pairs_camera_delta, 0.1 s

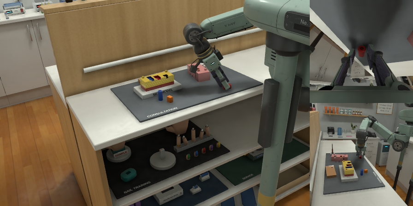R 279 -81 1184, 56 71 42, -10 -45 89, 34. Base. Camera 525, -8 -89 -45

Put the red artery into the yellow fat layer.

position x=+0 y=-5 z=-3 rotation rx=-0.5 ry=-4.1 rz=-0.6 grip=+40 | base forward=+0 left=+0 turn_left=+0.0
